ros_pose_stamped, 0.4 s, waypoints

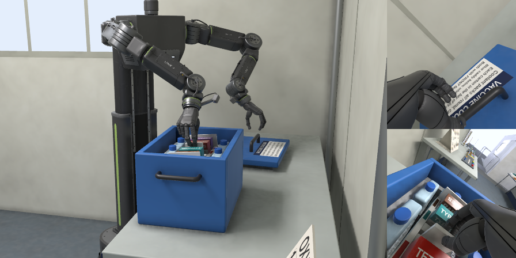R 643 -263 213, 10 5 -99, 50 -86 1, 3, tips 13 32 104, 20 47 105, 5 48 104, -9 36 47, -18 35 43. L 415 301 140, 0 0 -100, -87 -50 0, 33, tips 12 -16 104, 18 -62 105, 3 -62 105, -10 -63 103, -23 -65 92. Base. Camera 1670 -1153 580, -74 64 -23, 66 76 0
right_pose: {position: {x: 0.6434, y: -0.2631, z: 0.2129}, orientation: {x: -0.964, y: -0.261, z: -0.056, w: 0.012}}
right_gripper: {position: 0.0031}
right_thumb: {thumb_x: 0.0131, thumb_y: 0.0317, thumb_z: 0.1036}
right_index: {index_x: 0.0203, index_y: 0.0470, index_z: 0.1047}
right_middle: {middle_x: 0.0048, middle_y: 0.0479, middle_z: 0.1043}
right_ring: {ring_x: -0.0089, ring_y: 0.0362, ring_z: 0.0467}
right_little: {little_x: -0.0183, little_y: 0.0348, little_z: 0.0426}
left_pose: {position: {x: 0.4151, y: 0.3007, z: 0.1395}, orientation: {x: -0.866, y: 0.500, z: 0.000, w: 0.000}}
left_gripper: {position: 0.0335}
left_thumb: {thumb_x: 0.0125, thumb_y: -0.0163, thumb_z: 0.1042}
left_index: {index_x: 0.0177, index_y: -0.0624, index_z: 0.1052}
left_middle: {middle_x: 0.0035, middle_y: -0.0623, middle_z: 0.1051}
left_ring: {ring_x: -0.0102, ring_y: -0.0629, ring_z: 0.1025}
left_little: {little_x: -0.0231, little_y: -0.0645, little_z: 0.0919}
base: {forward: 0.0000, left: 0.0000, turn_left: 0.000}

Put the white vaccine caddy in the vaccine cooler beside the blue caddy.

right_pose: {position: {x: 0.6366, y: -0.2672, z: 0.1954}, orientation: {x: -0.964, y: -0.261, z: -0.049, w: 0.009}}
right_gripper: {position: 0.0000}
right_thumb: {thumb_x: 0.0154, thumb_y: 0.0487, thumb_z: 0.0965}
right_index: {index_x: 0.0177, index_y: 0.0392, index_z: 0.1016}
right_middle: {middle_x: 0.0052, middle_y: 0.0395, middle_z: 0.1000}
right_ring: {ring_x: -0.0091, ring_y: 0.0364, ring_z: 0.0463}
right_little: {little_x: -0.0179, little_y: 0.0347, little_z: 0.0427}
left_pose: {position: {x: 0.4148, y: 0.3008, z: 0.1395}, orientation: {x: -0.866, y: 0.500, z: 0.000, w: 0.000}}
left_gripper: {position: 0.0331}
left_thumb: {thumb_x: 0.0127, thumb_y: -0.0165, thumb_z: 0.1044}
left_index: {index_x: 0.0178, index_y: -0.0625, index_z: 0.1052}
left_middle: {middle_x: 0.0035, middle_y: -0.0622, middle_z: 0.1051}
left_ring: {ring_x: -0.0102, ring_y: -0.0627, ring_z: 0.1025}
left_little: {little_x: -0.0230, little_y: -0.0644, little_z: 0.0919}
base: {forward: 0.0002, left: -0.0001, turn_left: 0.000}
